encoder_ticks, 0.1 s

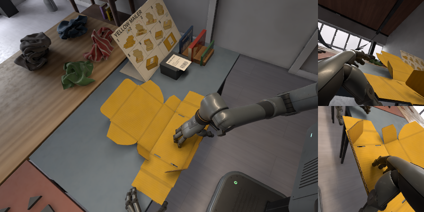R joints 14 20 -43 120 22 -90 17, 431 -13 27, -20 -11 -97, 74 63 -23, 96, tips 18 -25 116, 30 116 116, 6 124 114, -19 115 116. L joints -17 12 20 99 112 -56 -41, 478 273 15, 41 -86 -31, -83 -22 -51, 96, tips 17 24 117, 30 -116 117, 6 -117 118, -19 -117 114. Torso joints 661. Base. Camera 328 303 794, 36 -42 -83, -84 -53 -10
2209,2275,1561,3415,2299,1020,2240,96,18,-25,116,30,116,116,6,124,114,-19,115,116,1859,2185,2280,3176,3327,1406,1584,96,17,24,117,30,-116,117,6,-117,118,-19,-117,114,661,0,0,2048

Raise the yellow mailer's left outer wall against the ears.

2216,2270,1565,3391,2326,1009,2232,96,17,-22,117,31,116,116,6,118,117,-18,114,117,1878,2196,2267,3193,3304,1435,1622,96,17,24,117,30,-117,117,6,-117,118,-19,-117,114,660,0,0,2048
